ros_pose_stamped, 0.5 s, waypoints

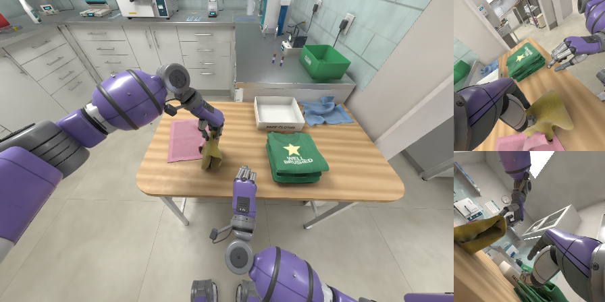R 410 -63 869, 87 -28 -41, 45 8 89, 16, tips 15 25 124, 15 69 125, 6 44 74, -10 40 66. L 530 56 916, -1 13 -99, -5 99 13, 0, tips 15 -36 123, 16 -56 124, 7 -45 63, -10 -43 56. Base. Head 0 52. Camera 161 0 1309, 62 0 -78, 0 -100 0
right_pose: {position: {x: 0.4101, y: -0.0627, z: 0.8691}, orientation: {x: 0.620, y: 0.566, z: 0.271, w: 0.471}}
right_gripper: {position: 0.0164}
right_thumb: {thumb_x: 0.0145, thumb_y: 0.0248, thumb_z: 0.1241}
right_index: {index_x: 0.0151, index_y: 0.0685, index_z: 0.1250}
right_middle: {middle_x: 0.0064, middle_y: 0.0439, middle_z: 0.0745}
right_ring: {ring_x: -0.0098, ring_y: 0.0400, ring_z: 0.0657}
left_pose: {position: {x: 0.5302, y: 0.0560, z: 0.9162}, orientation: {x: 0.027, y: -0.998, z: -0.064, w: 0.003}}
left_gripper: {position: 0.0000}
left_thumb: {thumb_x: 0.0153, thumb_y: -0.0359, thumb_z: 0.1234}
left_index: {index_x: 0.0162, index_y: -0.0562, index_z: 0.1243}
left_middle: {middle_x: 0.0067, middle_y: -0.0453, middle_z: 0.0629}
left_ring: {ring_x: -0.0099, ring_y: -0.0433, ring_z: 0.0557}
base: {forward: 0.0000, left: 0.0000, turn_left: 0.000}
head: {pan: -0.002, tilt: 0.902}

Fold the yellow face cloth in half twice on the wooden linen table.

right_pose: {position: {x: 0.4101, y: -0.0626, z: 0.8691}, orientation: {x: 0.620, y: 0.566, z: 0.271, w: 0.471}}
right_gripper: {position: 0.0166}
right_thumb: {thumb_x: 0.0147, thumb_y: 0.0249, thumb_z: 0.1242}
right_index: {index_x: 0.0149, index_y: 0.0683, index_z: 0.1249}
right_middle: {middle_x: 0.0063, middle_y: 0.0438, middle_z: 0.0745}
right_ring: {ring_x: -0.0098, ring_y: 0.0399, ring_z: 0.0658}
left_pose: {position: {x: 0.5303, y: 0.0332, z: 0.9033}, orientation: {x: 0.026, y: -0.992, z: -0.124, w: 0.001}}
left_thumb: {thumb_x: 0.0156, thumb_y: -0.0430, thumb_z: 0.1210}
left_index: {index_x: 0.0171, index_y: -0.0483, index_z: 0.1213}
left_middle: {middle_x: 0.0067, middle_y: -0.0454, middle_z: 0.0629}
left_ring: {ring_x: -0.0098, ring_y: -0.0425, ring_z: 0.0564}
base: {forward: -0.0001, left: -0.0002, turn_left: 0.000}
